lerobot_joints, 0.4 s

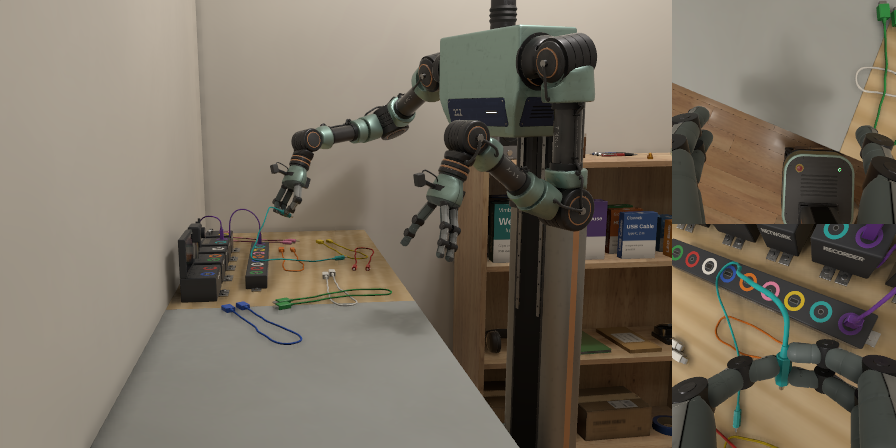R joints -14 64 106 71 -56 94, 475 -419 924, 42 25 -87, 16 -97 -20, 4, tips 0 -11 129, 12 10 129, -12 10 130. L joints -9 -1 136 -1 -102 89, 416 235 950, 41 0 -91, 0 -100 0, 126, tips 0 75 145, 12 -74 147, -12 -74 147. Torso joints 772. Base. Camera 1133 1369 1228, -41 -90 -17, -91 42 -1
{"right_j1.pos": -13.6, "right_j2.pos": 64.4, "right_j3.pos": 105.6, "right_j4.pos": 71.3, "right_j5.pos": -55.7, "right_j6.pos": 94.2, "right_grip.pos": 3, "right_thumb_x.pos": 0.0, "right_thumb_y.pos": -11.5, "right_thumb_z.pos": 128.8, "right_index_x.pos": 11.5, "right_index_y.pos": 10.3, "right_index_z.pos": 129.3, "right_middle_x.pos": -11.5, "right_middle_y.pos": 9.6, "right_middle_z.pos": 130.1, "left_j1.pos": -9.4, "left_j2.pos": -1.3, "left_j3.pos": 136.0, "left_j4.pos": -1.2, "left_j5.pos": -102.4, "left_j6.pos": 89.0, "left_grip.pos": 100, "left_thumb_x.pos": 0.0, "left_thumb_y.pos": 75.1, "left_thumb_z.pos": 145.4, "left_index_x.pos": 11.5, "left_index_y.pos": -74.1, "left_index_z.pos": 146.5, "left_middle_x.pos": -11.5, "left_middle_y.pos": -74.1, "left_middle_z.pos": 146.5, "t1.pos": 771.7, "forward.pos": 0.0, "left.pos": 0.0, "turn_left.pos": 0.0}

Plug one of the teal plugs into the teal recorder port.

{"right_j1.pos": -13.0, "right_j2.pos": 54.3, "right_j3.pos": 97.2, "right_j4.pos": 75.9, "right_j5.pos": -25.9, "right_j6.pos": 68.9, "right_grip.pos": 0, "right_thumb_x.pos": 0.0, "right_thumb_y.pos": 7.0, "right_thumb_z.pos": 115.1, "right_index_x.pos": 11.5, "right_index_y.pos": -4.7, "right_index_z.pos": 120.5, "right_middle_x.pos": -11.5, "right_middle_y.pos": -7.4, "right_middle_z.pos": 119.8, "left_j1.pos": -9.4, "left_j2.pos": -1.2, "left_j3.pos": 136.0, "left_j4.pos": -1.1, "left_j5.pos": -102.4, "left_j6.pos": 89.1, "left_grip.pos": 100, "left_thumb_x.pos": 0.0, "left_thumb_y.pos": 75.1, "left_thumb_z.pos": 145.4, "left_index_x.pos": 11.5, "left_index_y.pos": -74.1, "left_index_z.pos": 146.5, "left_middle_x.pos": -11.5, "left_middle_y.pos": -74.1, "left_middle_z.pos": 146.5, "t1.pos": 771.6, "forward.pos": 0.0, "left.pos": 0.1, "turn_left.pos": 0.0}
